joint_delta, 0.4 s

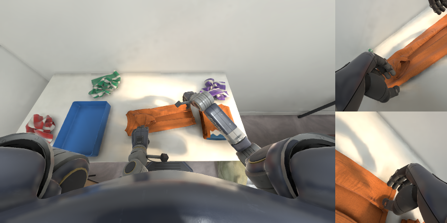R joints 57 29 -90 104 12 -70 30, 469 -118 52, 0 0 -100, 98 18 0, 30, tips 15 24 124, 21 69 125, 4 69 125, -12 69 121, -28 71 109. L joints -13 -52 -28 127 -74 -45 69, 266 112 71, 33 4 -94, -94 -11 -33, 24, tips 15 -27 124, 21 -66 125, 4 -67 126, -13 -67 122, -28 -68 109. Torso joints 619. Base. Head 0 62. Camera 96 0 661, 47 0 -88, 0 -100 0

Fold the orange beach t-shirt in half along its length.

R521515508546526460487501t500500500i500500500m500500500r500499500l500500500 L487487491561607468373501t500500500i499499501m500500500r500500500l500500501 B500500500
